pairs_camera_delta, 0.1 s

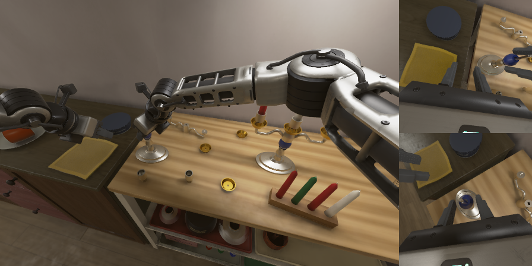R -176 -3 542, -48 41 78, 53 -58 62, 46. L -309 3 517, 13 24 96, 97 16 -17, 39. Base. Head -5 43. Camera 480, 0 -74 -68

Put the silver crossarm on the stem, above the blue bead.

R: position x=+13 y=-13 z=-23 | L: position x=+20 y=-23 z=+12 rotation rx=+0.0 ry=-5.5 rz=-5.1 | base forward=+0 left=+0 turn_left=+0.0
